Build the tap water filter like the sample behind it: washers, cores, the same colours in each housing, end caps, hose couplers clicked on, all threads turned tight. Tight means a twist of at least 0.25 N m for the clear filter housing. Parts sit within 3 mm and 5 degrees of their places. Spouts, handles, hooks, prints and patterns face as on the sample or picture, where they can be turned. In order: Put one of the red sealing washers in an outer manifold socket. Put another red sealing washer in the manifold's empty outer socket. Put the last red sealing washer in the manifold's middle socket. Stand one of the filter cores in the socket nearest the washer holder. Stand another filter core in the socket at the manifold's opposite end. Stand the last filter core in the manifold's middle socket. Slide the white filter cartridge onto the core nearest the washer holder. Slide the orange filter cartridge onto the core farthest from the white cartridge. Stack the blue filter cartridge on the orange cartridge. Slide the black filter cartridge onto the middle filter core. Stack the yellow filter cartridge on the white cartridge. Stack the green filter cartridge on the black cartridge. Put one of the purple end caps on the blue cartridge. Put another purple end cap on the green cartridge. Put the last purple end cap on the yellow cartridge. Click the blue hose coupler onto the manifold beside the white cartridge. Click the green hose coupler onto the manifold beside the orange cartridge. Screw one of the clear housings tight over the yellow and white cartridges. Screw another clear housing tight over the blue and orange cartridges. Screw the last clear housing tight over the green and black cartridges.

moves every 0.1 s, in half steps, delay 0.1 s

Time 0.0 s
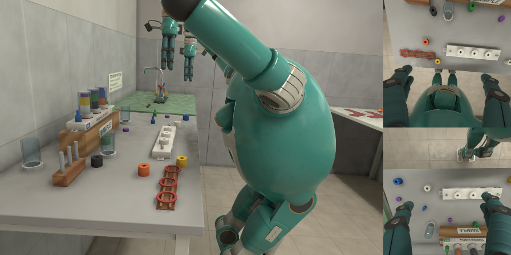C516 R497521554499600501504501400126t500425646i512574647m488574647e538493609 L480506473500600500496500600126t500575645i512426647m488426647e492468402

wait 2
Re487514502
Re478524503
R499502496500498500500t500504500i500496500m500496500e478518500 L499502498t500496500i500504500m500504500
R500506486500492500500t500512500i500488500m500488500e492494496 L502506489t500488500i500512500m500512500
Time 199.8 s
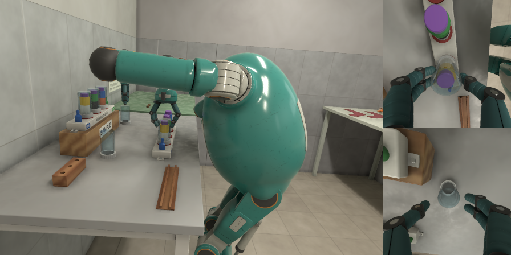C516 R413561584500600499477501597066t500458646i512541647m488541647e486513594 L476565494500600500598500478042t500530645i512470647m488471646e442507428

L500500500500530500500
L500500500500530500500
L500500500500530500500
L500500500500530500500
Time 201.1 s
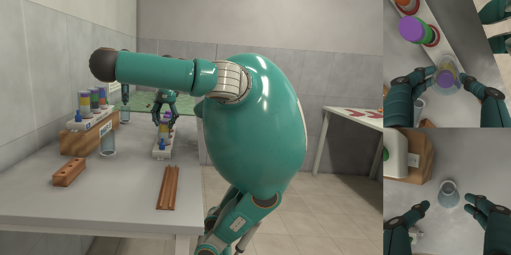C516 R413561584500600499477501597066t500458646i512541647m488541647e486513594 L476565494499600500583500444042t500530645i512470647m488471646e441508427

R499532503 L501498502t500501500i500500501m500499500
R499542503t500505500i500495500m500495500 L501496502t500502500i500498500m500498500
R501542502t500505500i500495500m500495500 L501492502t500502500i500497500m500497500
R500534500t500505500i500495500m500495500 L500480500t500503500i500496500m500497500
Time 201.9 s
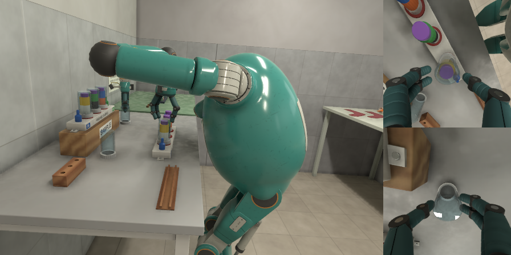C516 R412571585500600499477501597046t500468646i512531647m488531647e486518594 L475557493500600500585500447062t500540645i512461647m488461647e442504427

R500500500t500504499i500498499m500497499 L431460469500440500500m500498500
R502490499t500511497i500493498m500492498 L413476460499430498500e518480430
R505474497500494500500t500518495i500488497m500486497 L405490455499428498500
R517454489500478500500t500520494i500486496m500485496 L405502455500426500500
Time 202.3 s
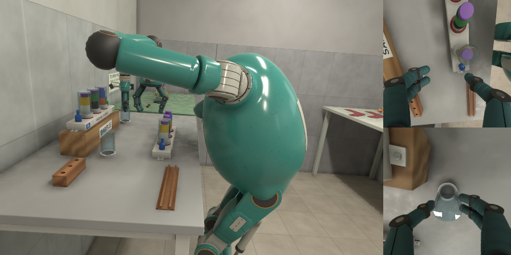C516 R413570585500600499476501597043t500470645i512530646m488531647e486518594 L460549486501600500599499488066t500542645i512459647m488459646e445499415

R530440477500460500500i500485496m500484496 L405512455498426501500
R548434463500448500500 L408520456498428501500
R562436456499442498500 L409526458499428503500
R570442450499440498500 L419534463499428503500
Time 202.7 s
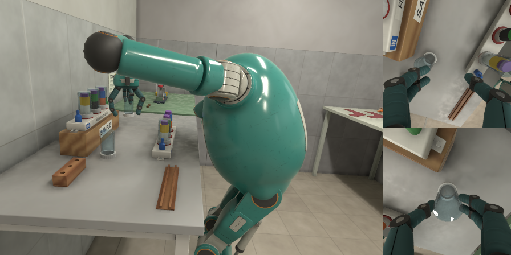C516 R419559580499600500452500588042t500471645i512529646m488530646e490513600 L442551478501600500593499536066t500542645i512459647m488459646e448500403

R572446446499438498500e532470529 L430540468501430502500e507510481
R577452446499438498500e528462524 L455538480501444502500
R579456445499438498500e525466519 L478532488501460502500
R580458444499438498500e524458515 L492520496500478500500
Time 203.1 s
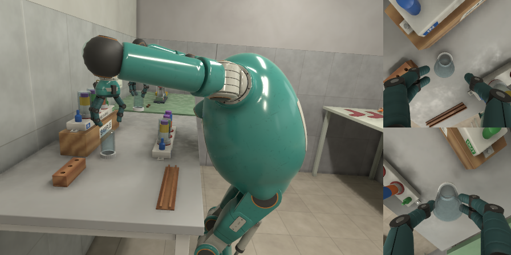C516 R437547568499600500415499553042t500471645i512529646m488530646e497506606 L427560471500600501562499578066t500542645i512459647m488459646e450502399

R579460442499438498500e522460512
R581462441499438498500
R582466440499438498500 L501500502498500501500
R584470441499438498500e509470499
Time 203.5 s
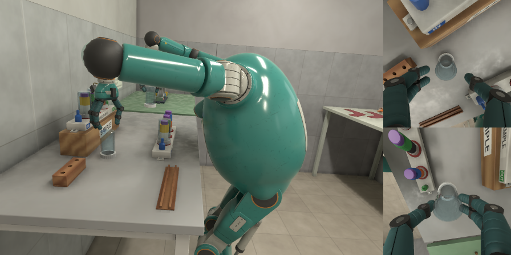C516 R454538555499600500400499510042t500471645i512529646m488530646e502499609 L426561470500600501557499582066t500542645i512459647m488459646e450503399

R584476441499438498500e509462496
R577484443499438498500e500476493
R567492450499440498500e492492491
R549508465499450498500e490502492
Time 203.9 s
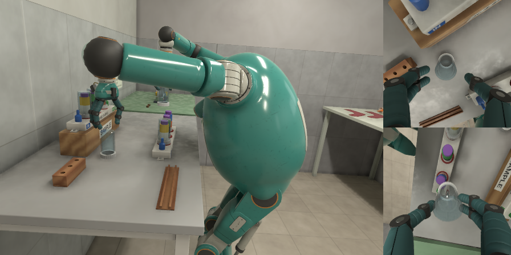C516 R471534543499600501407499464042t500471645i512529646m488530646e503493609 L426561471500600500557500582066t500542645i512459647m488459646e450503399

R527514479499466498500e494506499 L500498500
R512512492499482498500e496512501
Re497508499
R500500500
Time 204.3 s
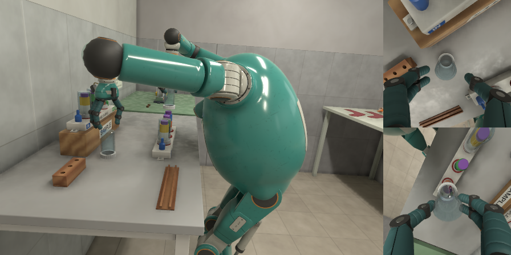C516 R477536540499600500417499444042t500471645i512529646m488530646e502494608 L426561471500600500557500582066t500542645i512459647m488459646e450503399

hold
R500502500
R497510499
R497518499
R500520500
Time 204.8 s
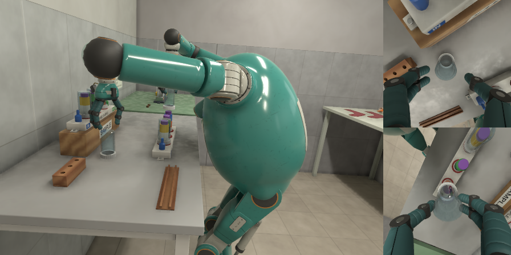C516 R476537540499600500417500445042t500471645i512529646m488530646e501495608 L426561471500600500557500582066t500542645i512459647m488459646e450503399

R500522500
R500528500
R500536500
R500548500
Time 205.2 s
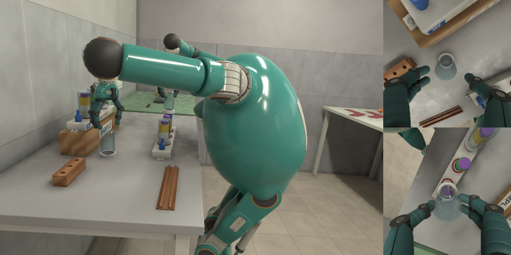C516 R476543540499600500417500445042t500471645i512529646m488530646e501498608 L427561471500600500557500582066t500542645i512459647m488459646e450503399

R500556500e501522504
R500554500
R500548500
R502540499
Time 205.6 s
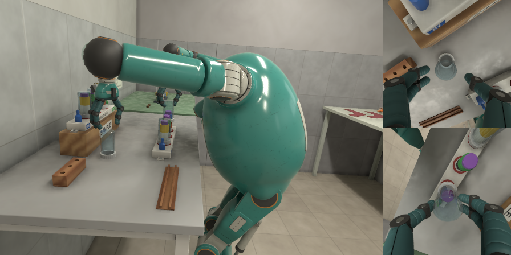C516 R476552540500600500417500445042t500471645i512529646m488530646e501503609 L426561471500600500557500582066t500542645i512459647m488459646e450503399

R500526500
R500518500
R500512500
R500510500
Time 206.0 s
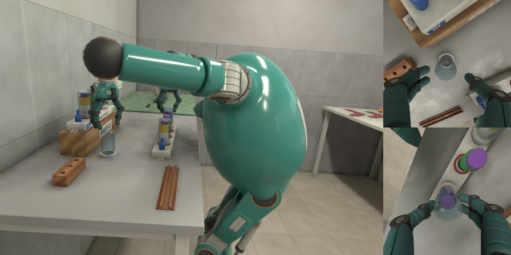C516 R476560540500600500417500445042t500471645i512529646m488530646e501507610 L426561471500600500557500582066t500542645i512459647m488459646e450503399

R500508500
hold
hold
R498504501500544500500
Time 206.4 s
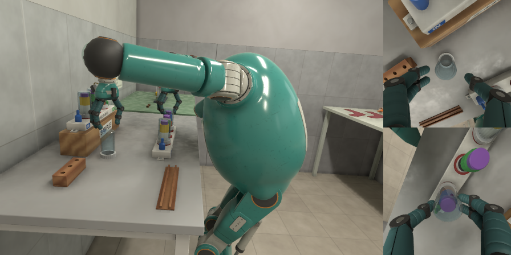C516 R476561539499600500417500445042t500470645i512529646m488530646e501508610 L427561470500600500557500582066t500542645i512459647m488459646e450503399

R498504501500590500500
R498504501500610500500e501492502
R498504501500612500500
R498504501500612500500
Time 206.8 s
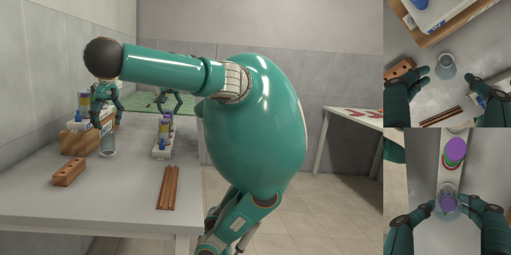C516 R476562539499600500400499493042t500470645i512529646m488530646e500507610 L427561471500600500557500582066t500542645i512459647m488459646e450503399

R498504501500612500500e502492499
R498504501500612500500
R498504501500612500500
R498504501500612500500e500492500
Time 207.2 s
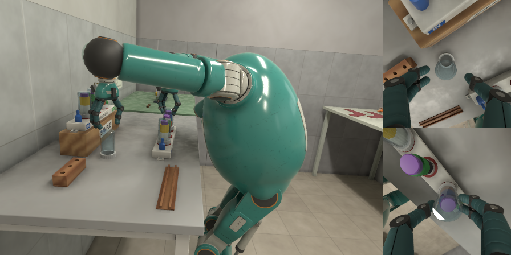C516 R476562539499600500427499568042t500470645i512529646m488530646e501505609 L427561471500600500557500582066t500542645i512459647m488459646e450503399

R498504501500614500500
R498504501500612500500
R498504501500610500500e502490499
R498504501500612500500
